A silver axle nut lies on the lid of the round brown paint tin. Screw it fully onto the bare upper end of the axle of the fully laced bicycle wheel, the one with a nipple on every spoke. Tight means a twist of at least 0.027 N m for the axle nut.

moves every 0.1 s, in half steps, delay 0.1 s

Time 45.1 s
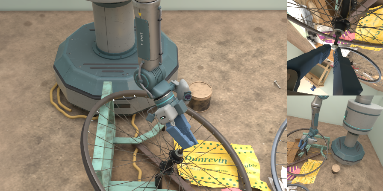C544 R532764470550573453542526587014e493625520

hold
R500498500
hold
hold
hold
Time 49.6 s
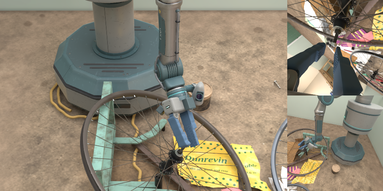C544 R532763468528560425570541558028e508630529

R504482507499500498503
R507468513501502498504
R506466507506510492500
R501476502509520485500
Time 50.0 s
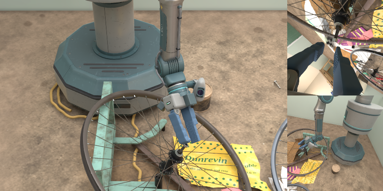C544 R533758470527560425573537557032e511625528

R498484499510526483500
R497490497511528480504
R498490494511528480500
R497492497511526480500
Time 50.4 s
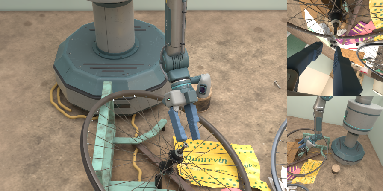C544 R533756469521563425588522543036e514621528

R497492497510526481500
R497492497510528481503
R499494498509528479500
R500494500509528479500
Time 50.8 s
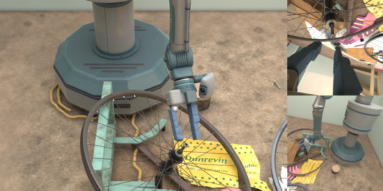C544 R533755468515566426597506525039e516619528

R498494501510528481500
R500494500510528481503
R500494500509528479500
R502494499507528480500
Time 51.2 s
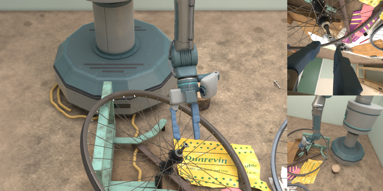C544 R533755468510569428599489503042e517617529

R502494501507528480500
R503494503509528479503
R503494503509528479500
R503494505507528480500
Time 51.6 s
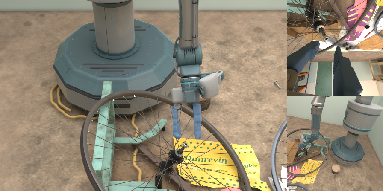C544 R533754468506572431595475481045e519615529

R505494505507528480500
R505492505508528481503
R505492505508528481500
R508494506507526480500
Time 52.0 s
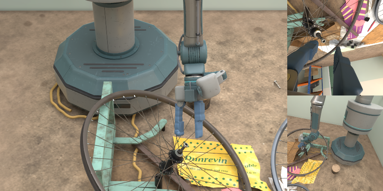C544 R535753469502575434584463460048e521612530

R508496506505526480500
R508494506506524482500
R505494505505520486500
R503494503504514491500
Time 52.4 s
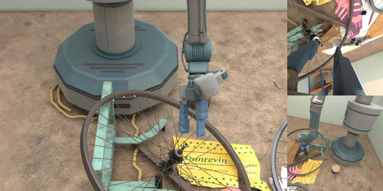C544 R536753470500578437570455445048e523611531

hold
R499496502499502498500
hold
hold
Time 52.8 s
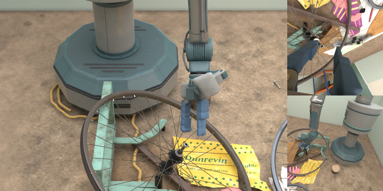C544 R537753471500578437567453442048e523610531

R492500492
R481502482
R471504475
R467506469
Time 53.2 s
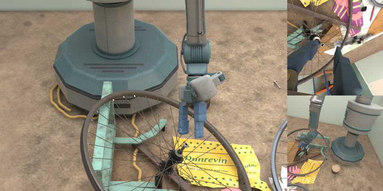C544 R533754467500578437567454442048e520612529

R470504473
R477502481
R487500489
hold
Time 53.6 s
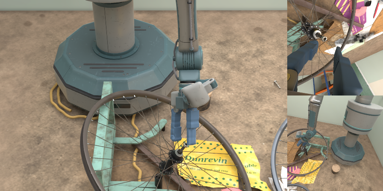C544 R528755463500578437567453442048e515613526

hold
hold
R519508501
R538518504
R551526522
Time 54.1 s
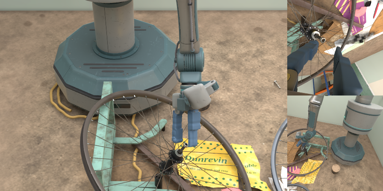C544 R532758463500578437567454442049e517617528

R548524533
R517508527
R477488506
R452470475
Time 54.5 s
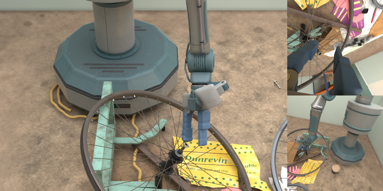C544 R536760467500578437567453442048e520619531

R451470461
R483486473
R519508501
R546522525
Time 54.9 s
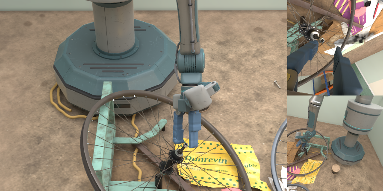C544 R532758463500578438567454442049e517617528

R548524535
R519508526
R477488508
R453470477
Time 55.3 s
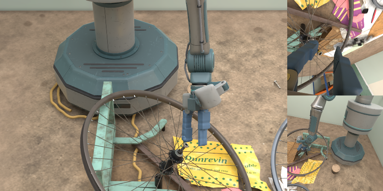C544 R536760467500578437567453442048e520619531

R451470461
R483486473
R519508501
R546524525
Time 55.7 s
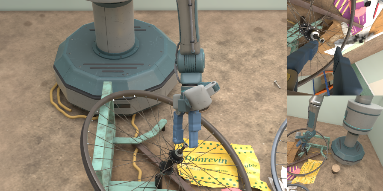C544 R532758463500578438567453442048e517617528

R548524535
R517508527
R477488506
R453470477
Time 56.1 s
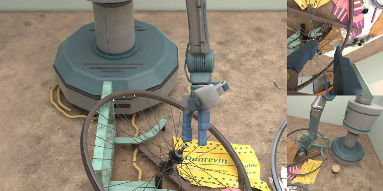C544 R536760467500578437567453442048e520619531

R451470461
R483486473
R519508501
R546522527
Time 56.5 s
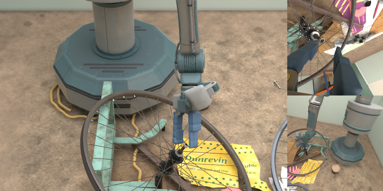C544 R532758463500578438567454442049e517617528

R548524535
R519508526
R479488506
R453470477
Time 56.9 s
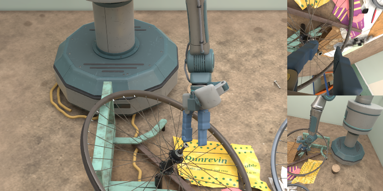C544 R536760467500578437567453442048e520619531

R449470462
R481486474
R519508501
R546524525
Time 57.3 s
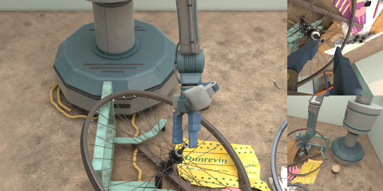C544 R532758463500578438567453442048e517617528

R548526535
R519508526
R479486507
R453470477
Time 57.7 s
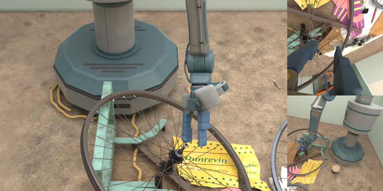C544 R536760467500578437567453442048e520619531

R448468460
R465478468
hold
R498496501
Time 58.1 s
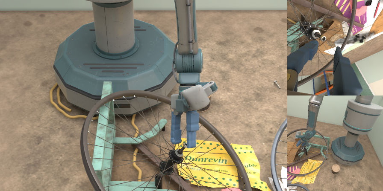C544 R529756462500578438567453442048e514615527

hold
R502496501
R518504506
R536514511
R550524526
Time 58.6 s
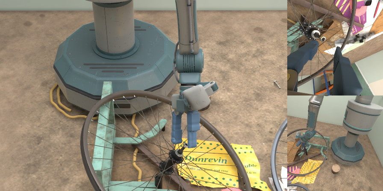C544 R531757462500578437567453442048e517617529

R550524534
R517508525
R478486504
R452470475
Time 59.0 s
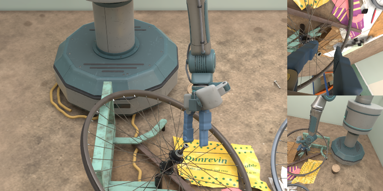C544 R537761467500578437567454442048e520619531

R451470461
R481488474
R519508501
R546524527
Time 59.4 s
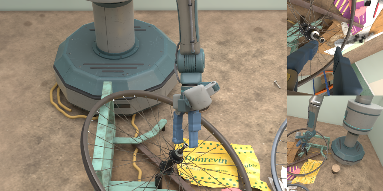C544 R531757462500578438567453442048e517617529

R550524534
R519508526
R479486506
R453470477
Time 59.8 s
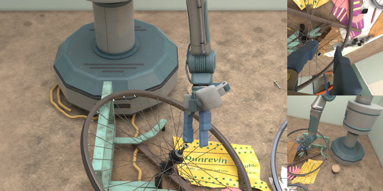C544 R537761467500578437567454442048e520619531

R451470461
R481486474
R519508501
R546524525
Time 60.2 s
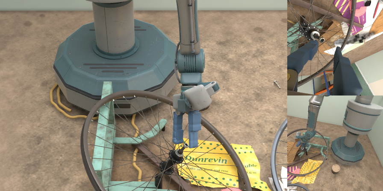C544 R531757462500578438567453442048e517617529

R548526535
R519510526
R479486506
R453468477
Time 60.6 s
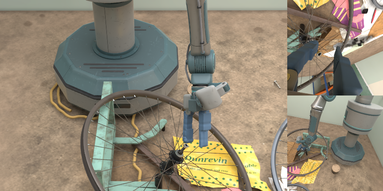C544 R537761467500578437567454442048e520619531

R451470461
R481488474
R519508501
R546522525
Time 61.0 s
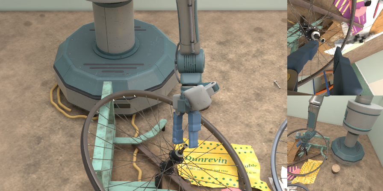C544 R531757462500578438567453442048e517617529

R548524535
R519508526
R479486506
R453470477
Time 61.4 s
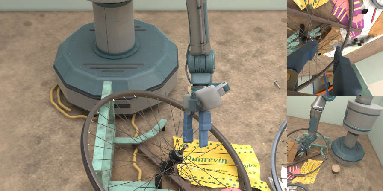C544 R537761467500578437567454442048e520619531

R451470461
R481488474
R519508501
R546524527
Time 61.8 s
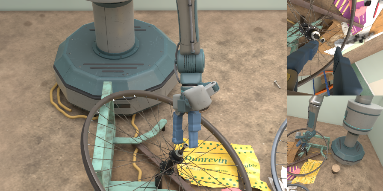C544 R531757462500578438567453442048e517617529

R548524535
R517508527
R479486506
R453470477
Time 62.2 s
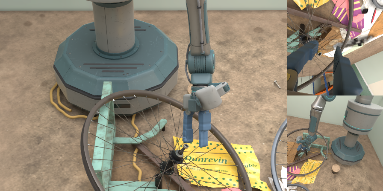C544 R537761467500578437567454442048e520619531

R450470459
R483488473
R521508501
R546524527
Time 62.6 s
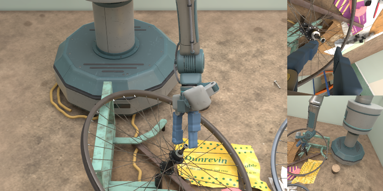C544 R531758462500578438567453442048e517617529

R548524535
R517510527
R479486506
R453470477
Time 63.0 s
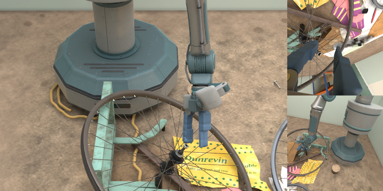C544 R537761467500578437567454442048e520619531

R451470461
R481488474
R521508501
R546522527
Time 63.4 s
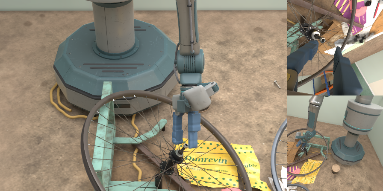C544 R531758462500578437567453442048e517618529

R548524535
R517508527
R479488506
R453470477
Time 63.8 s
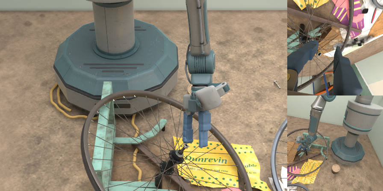C544 R537761467500578437567454442048e520619531

R451470461
R481486474
R521508501
R546524525
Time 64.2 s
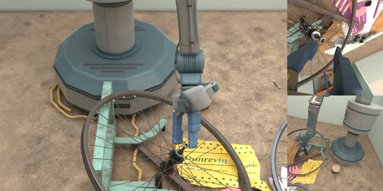C544 R531758462500578437567453442048e517618529

R548526535
R519508526
R479486506
R453470477
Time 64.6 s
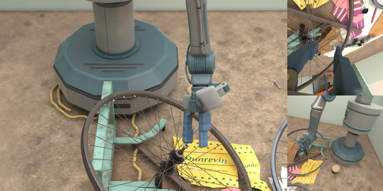C544 R537761467500578437567454442048e520619531

R451470461
R481488476
R519508501
R546522525
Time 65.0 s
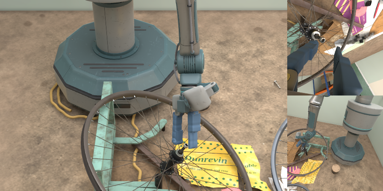C544 R531758462500578438567453442048e516618529

R550524534
R519510526
R479486506
R451470478
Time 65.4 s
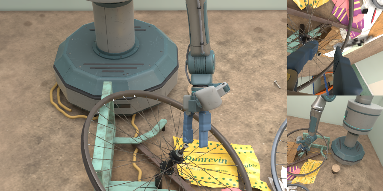C544 R537761467500578437567454442048e520620531

R451468461
R481488474
R520508499
R546524527
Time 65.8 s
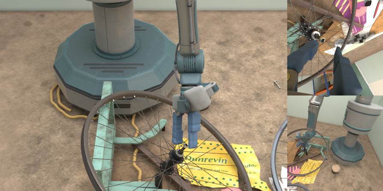C544 R531758462500578437567453442048e516618529

R550524534
R519510526
R479486506
R451470478
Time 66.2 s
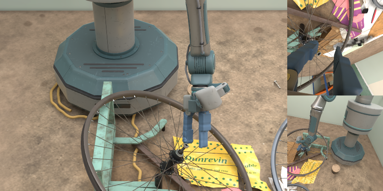C544 R537761467500578437567454442048e520620531

R448468460
R465480470
R487490489
hold
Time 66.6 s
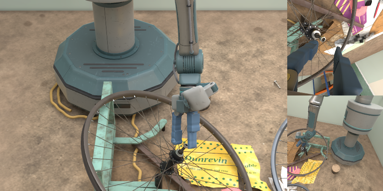C544 R529757461500578437567453442048e514616527

hold
R518504506
R538514513
R552522526
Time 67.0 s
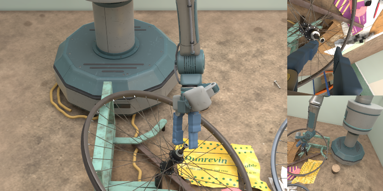C544 R533758462500578438567454442049e517618529

R550524532
R519510524
R479486506
R453470477
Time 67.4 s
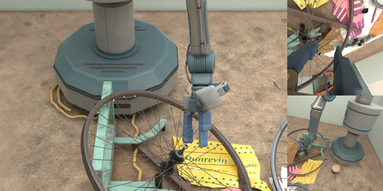C544 R536760467500578437567454442048e520620532

R450468459
R481488474
R521508501
R546524527
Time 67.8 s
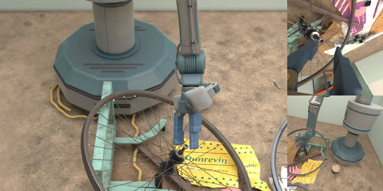C544 R533758462500578438567454442049e517618529

R548524535
R519510526
R481488505
R453470477
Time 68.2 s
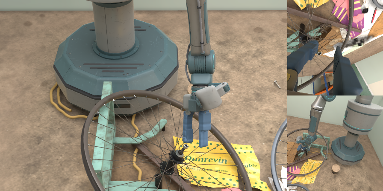C544 R536761467500578437567454442048e520620532

R450468459
R481488474
R521508501
R546524527
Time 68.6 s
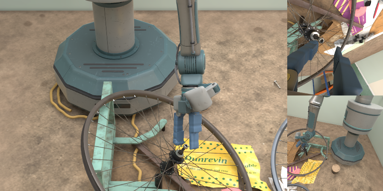C544 R533758462500578438567454442049e517618529

R548524535
R519510526
R481488505
R453472477
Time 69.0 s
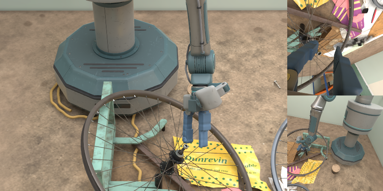C544 R536761467500578437567454442048e520620532

R450468459
R481488476
R521508501
R546524527
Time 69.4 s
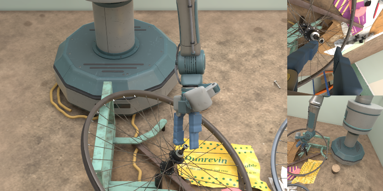C544 R533759462500578438567454442049e517618529

R548524535
R519508524
R479486506
R453472479
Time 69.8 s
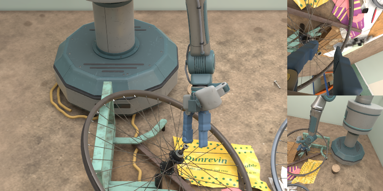C544 R536761466500578437567454442048e520620531

R453470461
R481488474
R519508501
R546522527
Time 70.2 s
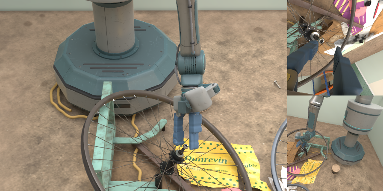C544 R532759462500578438567454442049e516618529

R550524534
R519510524
R481488505
R453472477
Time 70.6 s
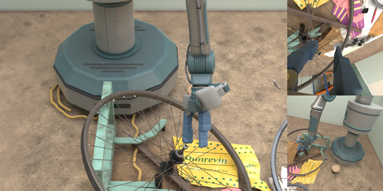C544 R536761467500578437567454442048e520620532

R451468461
R481486476
R519508501
R546524525
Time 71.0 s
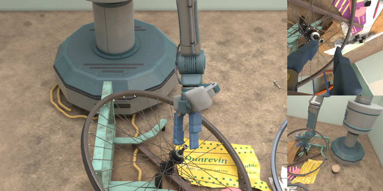C544 R533759462500578438567454442049e516618529

R550524534
R519510524
R479488506
R453470477
